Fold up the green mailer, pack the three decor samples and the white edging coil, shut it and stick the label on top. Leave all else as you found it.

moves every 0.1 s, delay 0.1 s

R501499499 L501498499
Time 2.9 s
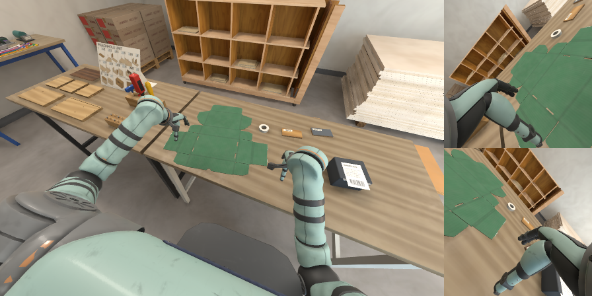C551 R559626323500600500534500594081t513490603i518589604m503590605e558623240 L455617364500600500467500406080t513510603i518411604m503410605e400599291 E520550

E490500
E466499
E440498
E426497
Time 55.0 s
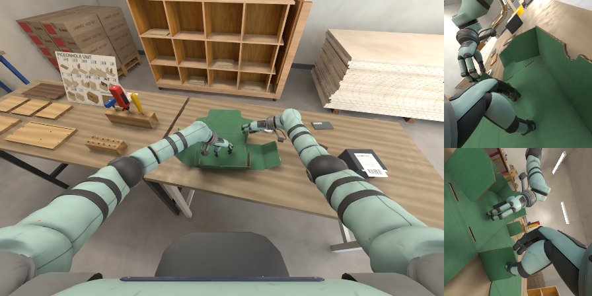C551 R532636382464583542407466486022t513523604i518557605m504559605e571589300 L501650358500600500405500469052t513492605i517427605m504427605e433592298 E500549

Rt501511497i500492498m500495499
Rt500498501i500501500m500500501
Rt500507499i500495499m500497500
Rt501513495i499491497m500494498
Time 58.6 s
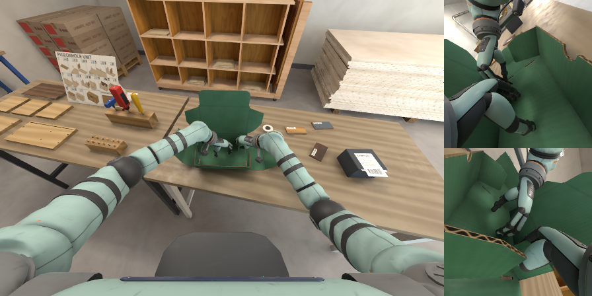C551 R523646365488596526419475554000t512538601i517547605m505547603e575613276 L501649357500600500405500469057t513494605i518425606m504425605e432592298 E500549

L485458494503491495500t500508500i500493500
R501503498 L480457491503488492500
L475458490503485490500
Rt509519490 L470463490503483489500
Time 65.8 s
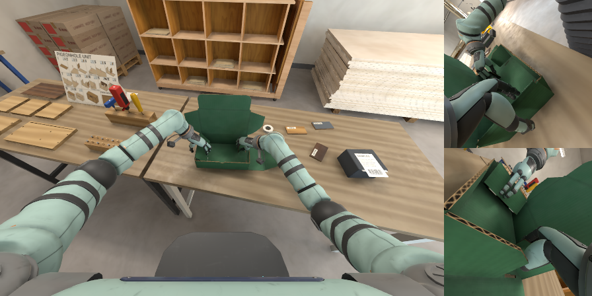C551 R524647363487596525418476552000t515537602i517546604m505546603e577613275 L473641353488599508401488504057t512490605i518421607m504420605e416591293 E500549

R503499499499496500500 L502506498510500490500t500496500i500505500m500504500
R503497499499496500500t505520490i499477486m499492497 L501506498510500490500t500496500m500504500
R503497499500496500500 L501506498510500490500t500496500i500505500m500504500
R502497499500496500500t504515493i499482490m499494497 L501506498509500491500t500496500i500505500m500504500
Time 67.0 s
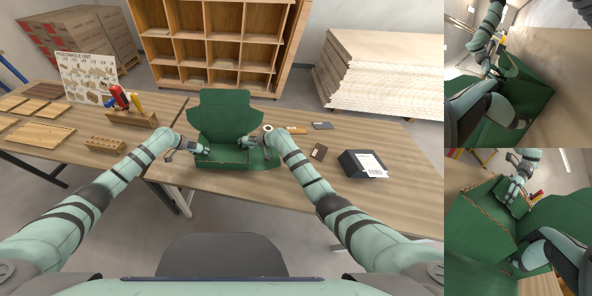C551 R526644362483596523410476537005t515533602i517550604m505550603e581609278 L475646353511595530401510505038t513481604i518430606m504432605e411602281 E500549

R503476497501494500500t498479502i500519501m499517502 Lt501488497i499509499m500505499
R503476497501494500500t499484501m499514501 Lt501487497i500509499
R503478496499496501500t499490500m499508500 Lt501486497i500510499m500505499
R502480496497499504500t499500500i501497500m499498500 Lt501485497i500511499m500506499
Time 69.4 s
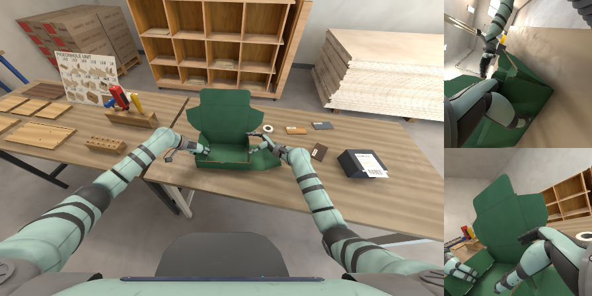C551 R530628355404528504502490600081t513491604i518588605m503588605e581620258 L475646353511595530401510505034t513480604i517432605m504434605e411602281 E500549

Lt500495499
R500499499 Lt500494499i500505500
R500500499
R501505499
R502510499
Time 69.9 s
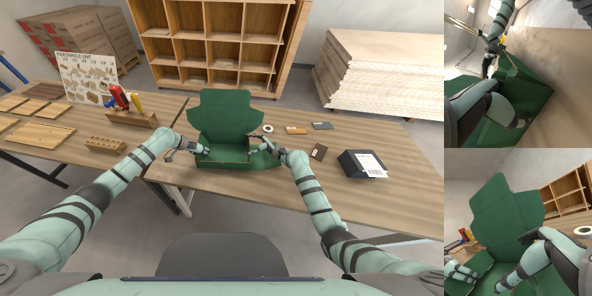C551 R530629355404527505502491600081t513491604i518588605m503588605e581621258 L475646353511595530401510505034t512480604i518432605m504434605e411602281 E500549

R502511499499500500500
R501508499498500500500t500505501i500497501m500498500 Lt500495499i500503499
R500505499t499508501i500492501m500492500 Lt500496499
R499504499i500489501m498488500 Li500503500
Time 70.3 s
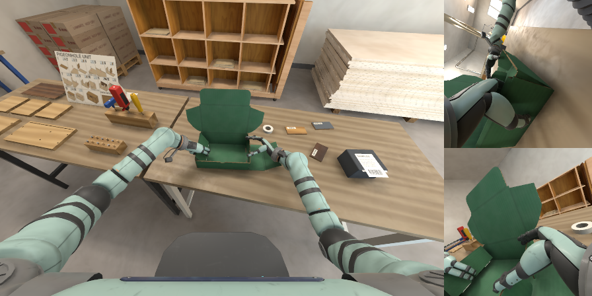C551 R530633356404527504502492600081t516493604i518586605m506588605e580621258 L475646353511595530401510505034t512480604i518432605m504434605e411602281 E500549

R499504499t496506500
R499505500t496506500i500498499m497495500
R499505500t495506500i500499499m497496500
R499505500t495503500i500502499m497499500
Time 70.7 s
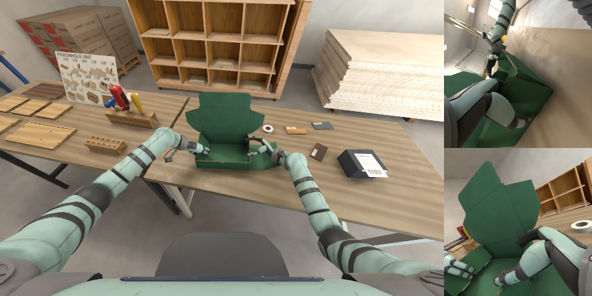C551 R530634356404527504502492600068t518497604i518576606m506579605e580621259 L475646354511595530401510505034t512480604i518433605m504434606e411602282 E500549

R499506500t494508501i500497500m497497500
R499507500500499500500t494512501i500494501m497495500 Lt501496500
R499506500 Lt501497500i500502500
Rt494507500i499495500 Lt501498500
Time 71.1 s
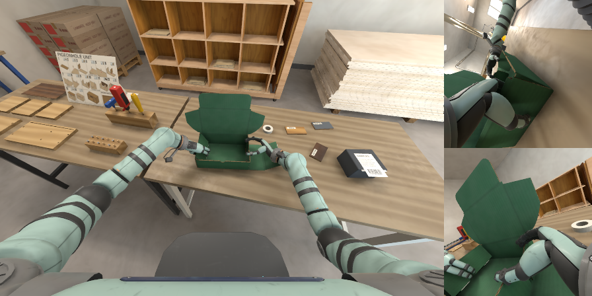C551 R530635356404527504502491600055t518506605i518573606m508575605e579621259 L475646354512595530401511505033t512480604i518433606m504435605e411602282 E500549

Rt496502500i500499500 Lt501499500
Rt496499500i500501500m496500501 Li501500500m500500499
Rt496497500i500503500 Lt501500500
Rm496500500
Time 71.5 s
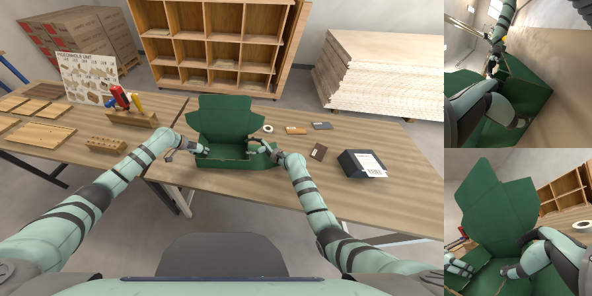C551 R530635356404527504502490599051t517509605i518571606m508575605e578621259 L475646354511595530401510505034t512480604i518433606m504435605e411602282 E500549

Rt496496500i500503500m496500500
Lt500495499i499502499m500501500
Rt496496499m496501500 L499500500501500502500t501484496i499509499m500505500
L497501500501500503500t503473491i499517497m500509499
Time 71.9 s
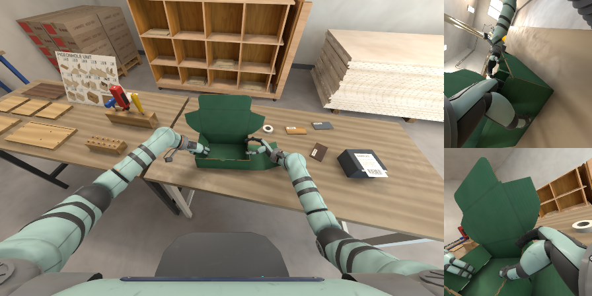C551 R530635356404527504502490600054t517508605i518574606m508575605e578621259 L475646354511595531401510505033t513480604i518433605m504435605e411602282 E500549

L497501500501500503500t504469486i500521495m500511497
L498501500502500503500t504473487
L499501500502500503500t504474488i499519494m500510497
L500500499502500502500m500510497
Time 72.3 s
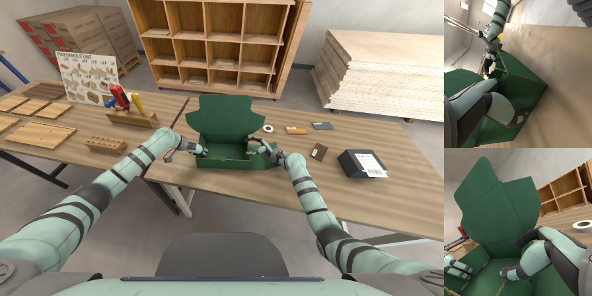C551 R530635356404527504501490600054t517508605i518574606m508575605e579621259 L473647354507594533400505505015t513468601i518441604m504441604e411602281 E500549

L501499499501500501500t503478490i499518494m500510497
Rt496496500 L501499500t504477489i500518494m500510497
hold
Li499517494
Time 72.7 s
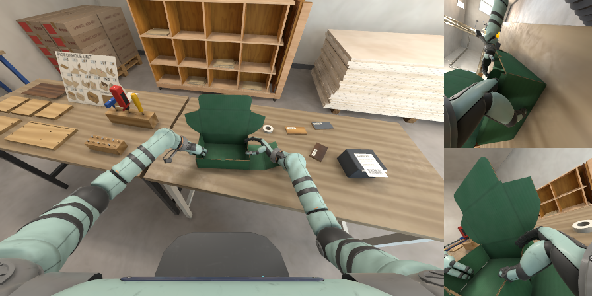C551 R530635356404527504501490600054t517507605i518574606m508575605e579621259 L473647354505594534400504505011t512467602i519443604m504444604e410602281 E500549

Ri500501499
hold
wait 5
L502502500
L502504500
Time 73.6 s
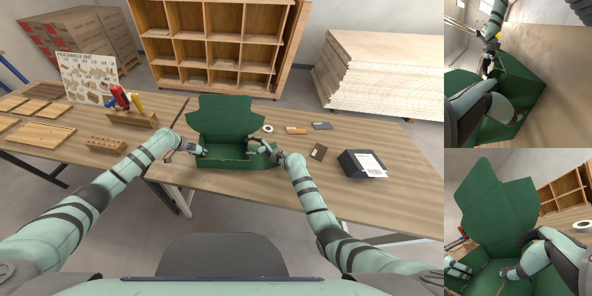C551 R530635356404527504501490600055t517507605i518574605m508575605e579621259 L473647354505594534400504505010t512467602i518444604m504444604e410602281 E500549

L502505500
L502507500
L502509500
L503511500t505477488
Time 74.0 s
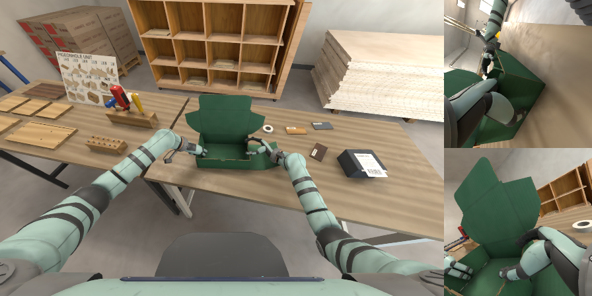C551 R530635356404527504502490600055t517507605i518575605m508575605e579621260 L473648354505594534400504505008t512466601i518445604m503445604e411603282 E500549

L503511500500500501500
hold
R501504501498500500500
hold
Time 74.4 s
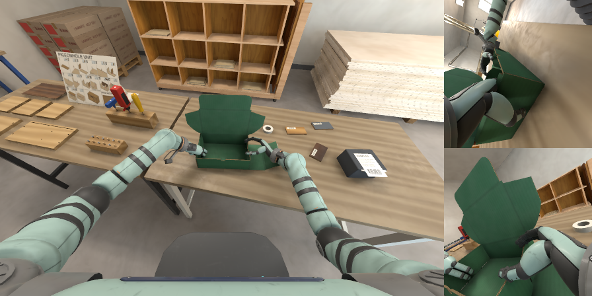C551 R530635357404527504502490600056t517507605i518575605m507576605e579621260 L473648355504594534400503504006t511466601i518448603m503447603e411603282 E500549

hold
hold
L503511501500501499500t504483493i499508498m500502500
L503512501t504488496i500505499m500500501
L503513500t503491497i500502499m500499500
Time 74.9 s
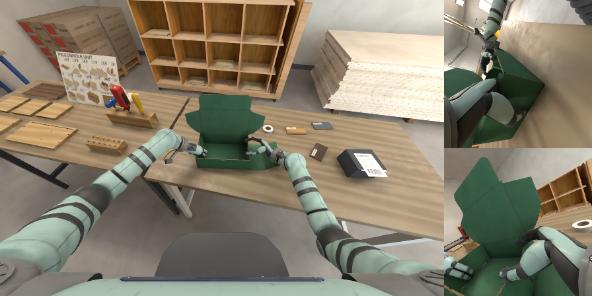C551 R530635357404527504502491600056t516507605i518575605m507576605e579621260 L473648355504594534400503504006t511466601i517448603m503447603e411603282 E500549

L503514501t503493498i500501499m500498500
L502514501t503494498i500499500
Lt503495499i500498501m500498501
Lt503495499i500497501m500498501
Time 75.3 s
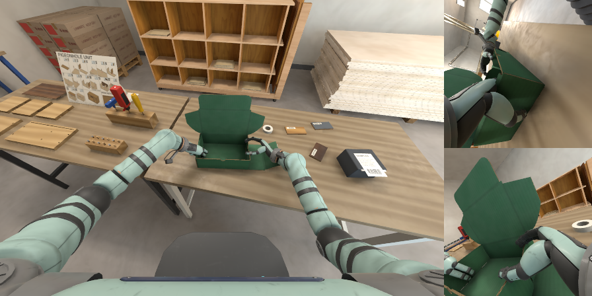C551 R530635357404527504502491600056t516507605i518575605m507576605e579621260 L473649355504594533400503504010t511469602i517448603m503446603e411603282 E500549

Lt503495499
Lt503495499
Li500499500
Lt502495499i500499500
Lt502495499m500499500
R500500502500500500500 L500500502500500500500
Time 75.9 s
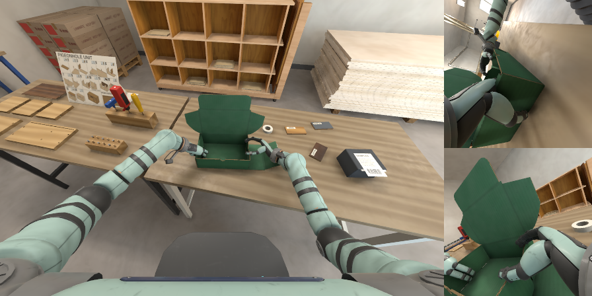C551 R530635357404527504502491600057t516506605i518575605m507576605e578621260 L473649354505594533400503504014t511471603i517445604m503444604e411603282 E500549

hold
Lt502494498i500501500m500501500
hold
hold
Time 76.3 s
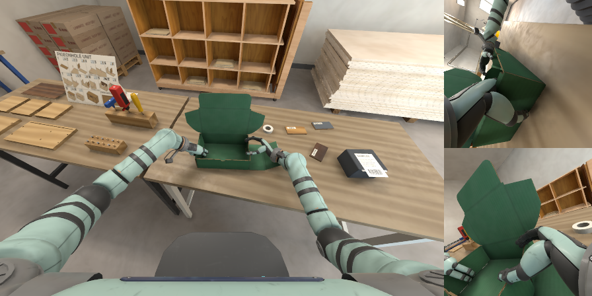C551 R530634356404527505502490599059t515504605i518575605m506576605e579621259 L473649354504595532400503504015t513471604i517444604m503443604e411602281 E500549

R500504500498500500500 L500507500t500495499
R500506500 L500511499501500500500
R500506499498499499500 L499511499t501494499
R499505500
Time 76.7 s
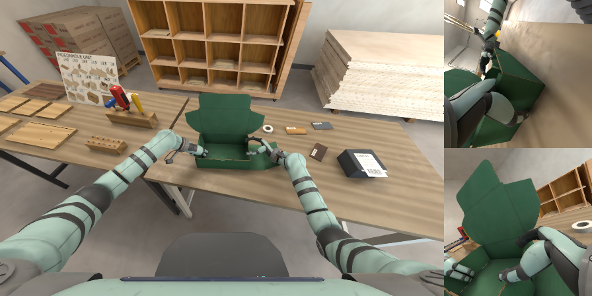C551 R530635357404527504502490600058t516505605i518575605m507576605e578621260 L473649354504594533400503504015t511472604i517444604m503444604e411603282 E500549

hold
L499509500502501499500
hold
hold
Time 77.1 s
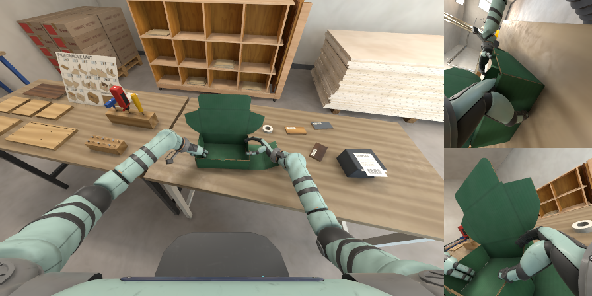C551 R530635356404528504501491600058t516505605i518575605m507576605e579621260 L473649354504594533400503504015t511472604i517445604m503444604e411603282 E500549

hold
L499507501t502490497i500503500m500501500
L499505501t503480492i500509497m500505498
Lt505470485i500517494m500509497
Lt505470484
Lt505469484i499516494m501508498
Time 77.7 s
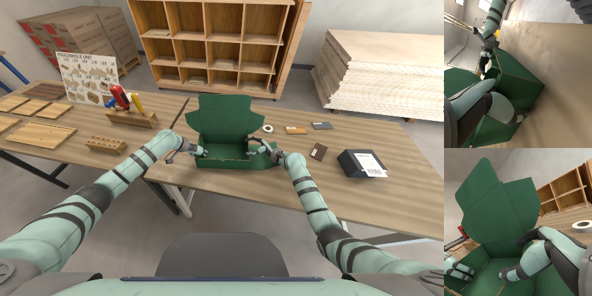C551 R530635356404528504501491600058t516505605i518575605m507576605e579621260 L473649354503594533400502503009t512470603i518449603m503448603e411603282 E500549

L500505500
Li499513495m500505498
Lt505470483i499511495
hold
Lt505470483
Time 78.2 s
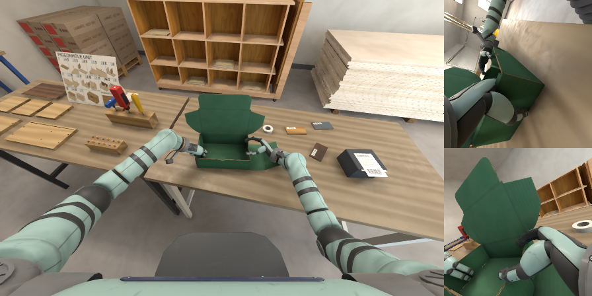C551 R530635356404528504501491600058t516505605i518575605m507576605e579621260 L473649354502594533400502503006t512469603i517451603m503450603e411603282 E500549

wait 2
L500507500t503477489i500507497m501501499
L500508500t502481492i501503499m500499500
L500510500t502485494i501502499
L500511500t502487495i500501499m500499500
Lt502489496i500499500m500499500
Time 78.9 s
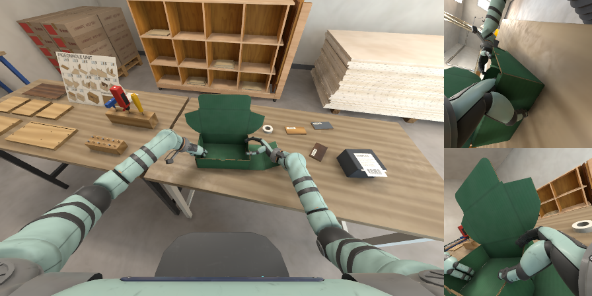C551 R530635357404528504501491600058t516505605i518575605m507576605e579621260 L473649355502594533400502503008t512470604i518450603m503449603e411603283 E500549

Lt502490497m500498501
Lt502491498i500499501
Li500498501
Lt502491497m500499500
Lt502492497
Li500499500
Lt502492498
Lt502492498
R499500502500500500500 L499500502500500500500
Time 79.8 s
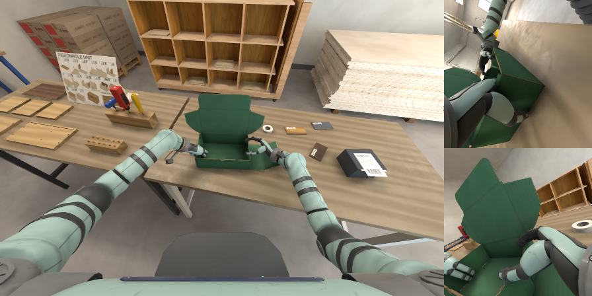C551 R530635357404528504501491600058t516505605i518575605m507576605e578621260 L473649354503595533400502503012t512472604i517447604m503446604e411603283 E500549

hold
Lt502492498i500501500
Lt500492498
Lt500493498
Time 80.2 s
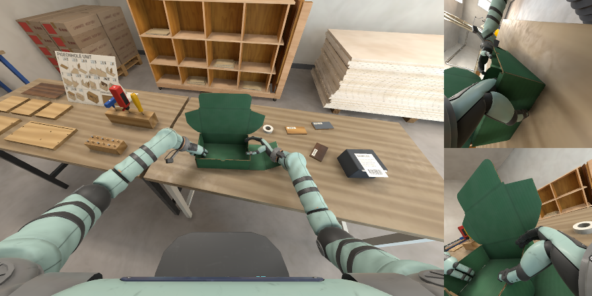C551 R530634356404528504501490599059t515504605i518575605m506576605e579621259 L473649354502595532400501503011t513470604i517447604m503446604e411602282 E500549

R500502499 L500503500
R500504499498500500500 L500507499501501498500
R500506499497500500500 L500510499502501498500
L499511499t501492498
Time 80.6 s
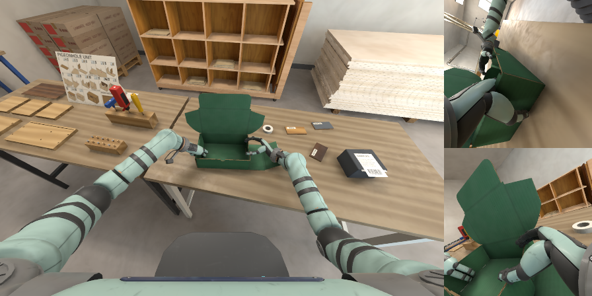C551 R530635356404527504502491600058t515505605i518575605m507577605e579621260 L473649354504594533400503503012t512472604i517447604m503446604e411603282 E500549

hold
L499510500
hold
hold
L499512500
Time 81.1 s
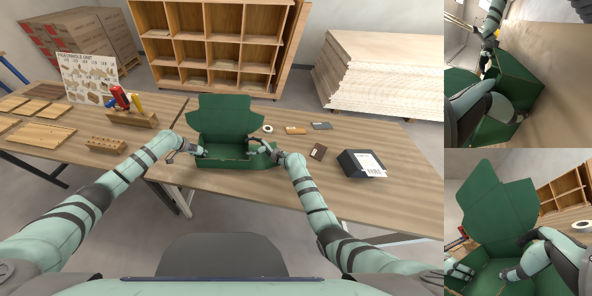C551 R530635357404527504502491600058t516505605i518575605m507577605e579621260 L473650355503595532400502503012t512472604i517447604m503446604e411603283 E500549

L499513500
L499514500
hold
hold
hold
hold
L498515500
L498517500
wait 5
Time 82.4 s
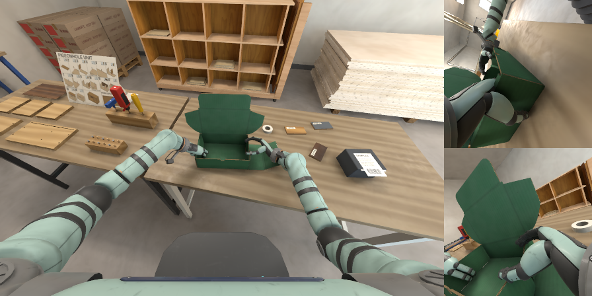C551 R530635357404527504501491600058t516506605i518575605m507577605e578621261 L473650355503595532400503503013t511472605i517448604m503446604e411603283 E500549

L497513501505501497500t503483494i500505499m500503499
L497509502507501496500t505472488i500512496m500507498
L497505503508501496500t505467482i500516493m500509496
L497503503508501495500t505467482m500507497
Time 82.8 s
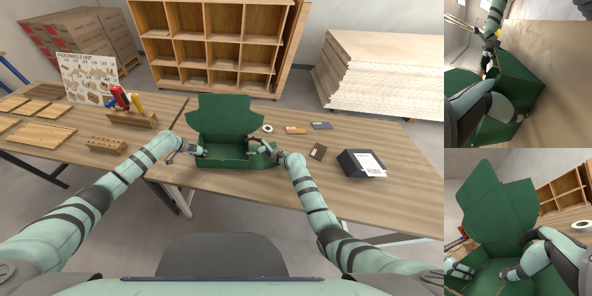C551 R530635356404527504501491600058t516506605i518575605m507577605e578621260 L473649355505593536400504503010t513471605i518449604m503449604e411603281 E500549

L498503502507501495500t504466482i499515493m501507497
L498504501505502496500
L498504501i498512495
Li498511495
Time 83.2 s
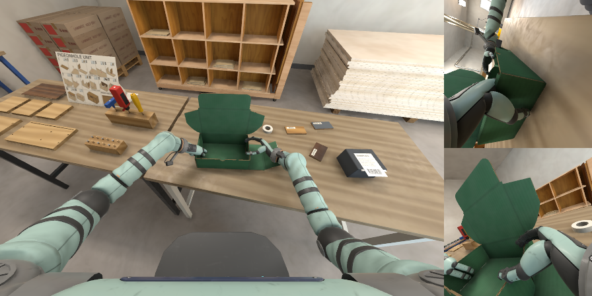C551 R530635356404527504502491600058t516505605i518575605m507577605e578621260 L473649355506592539400505502005t516471605i519453603m504452603e410604280 E500549

Lt501466481
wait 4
L498506501t500471485i500508496m500503499
L498508501t499474488i500506498m499501500
L498509501t498476489i500504498
L498511501t500477490
L498513501t500478491
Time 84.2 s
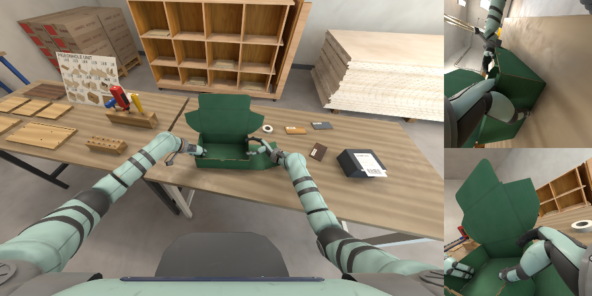C551 R530635357404527504502491600058t516505605i518575605m507577605e578621260 L473649356505592540400505502006t515471605i518453603m503451603e410604280 E500549

L498514501t500479492i500503499m501500500
Lt500479492
Lt500479492
Lt500480492i500502499
hold
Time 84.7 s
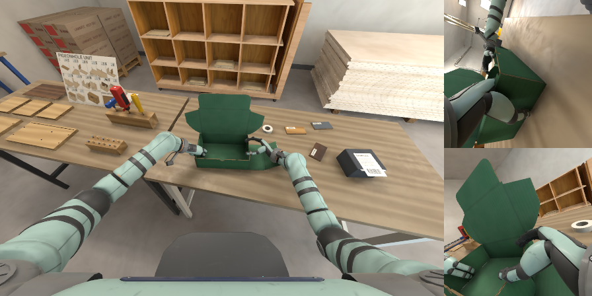C551 R530635357404527504502491600058t516505605i518575605m507577605e578621261 L473649356506592539400506502007t515472605i518453603m504451603e410604281 E500549

hold
L498516501t499482494i499501500m499499500
L498517501t499484494i499499500
Lt499485495i500499501m500498501
L498517501t499486496i500498501
hold
Lt499487496m500499500
hold
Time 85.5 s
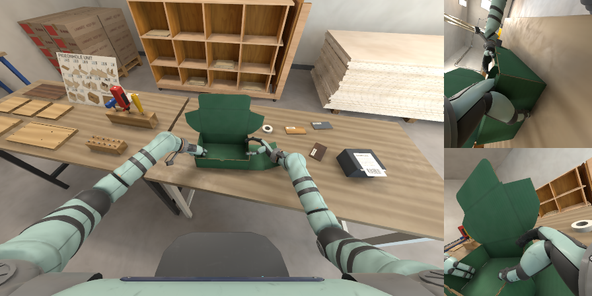C551 R530635357404527504502491600058t516505605i518575605m507577605e578621261 L473649356506592539400506502010t514473605i517451604m504449604e410604281 E500549

Li500499500
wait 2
R499501503500500500500 L499501503500500500500
hold
Lt500489496
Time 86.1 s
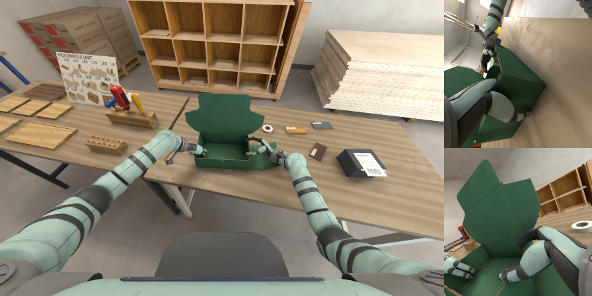C551 R530634356404527504502490599059t516504605i518575605m507576605e579621260 L473649356504593536400504501009t514471605i517450604m504449604e410603281 E500549

hold
hold
hold
hold
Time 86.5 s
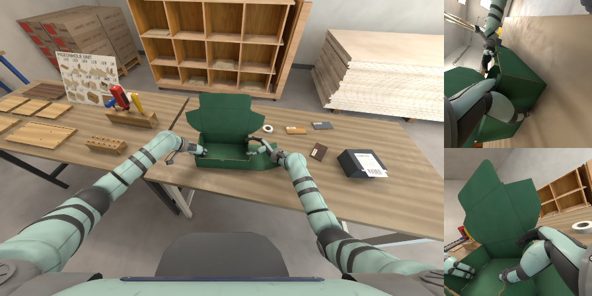C551 R530634356404527504502490599059t515504605i518575605m506575605e579621259 L473649356505593538400505501010t514471605i517449604m504448604e411604280 E500549

Lt499489497
R499503500498500500500 L500505500502501498500
R499504500 L500512499504502497500
R500505499 L499517498505503497500
R499505500498499500500 L498518499
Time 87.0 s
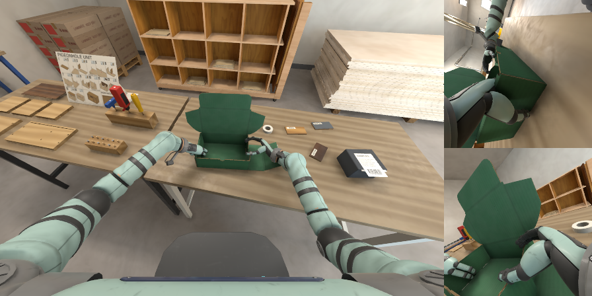C551 R530634356404527504502490600058t515504605i518575605m507576605e578621260 L473649356507592539400506502011t514472605i517449604m504448604e411604280 E500549

Lt500487496
R498505502
L498517500
hold
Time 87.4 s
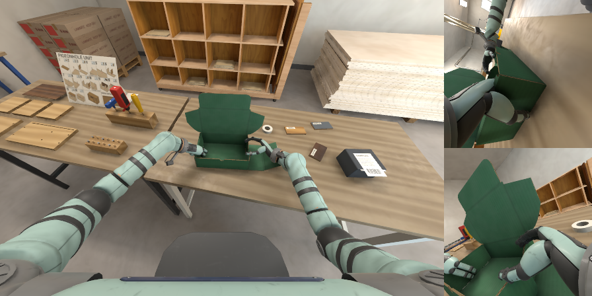C551 R530635357404527504501491600058t515505605i518575605m507577605e578621261 L473649356506592539400506502011t513473605i517450604m504448604e411604281 E500549

hold
R499501503500500500500 L499501503500500500500
hold
Lt501489497
Lt500490497
